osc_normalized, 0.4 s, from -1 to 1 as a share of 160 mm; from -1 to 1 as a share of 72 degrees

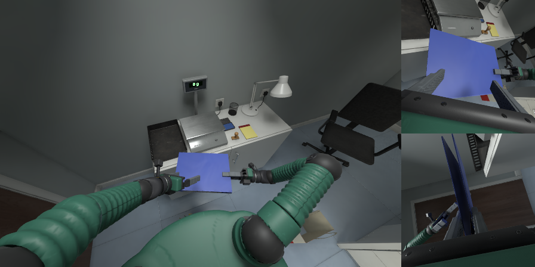R 341 -252 953, 37 93 0, 0 -1 -100, 21. L 365 -52 1051, 29 -62 -73, -58 -72 38, 110. Base. Head -20 50. Camera 104 -26 1679, 60 -22 -77, -34 -94 0

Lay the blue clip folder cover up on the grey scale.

[0.002, -0.009, -0.003, 0.003, 0.000, 0.000, 1.00, 0.002, -0.010, -0.001, 0.002, 0.000, 0.000, -1.00, -0.002, -0.003, 0.000, 0.000, 0.000]
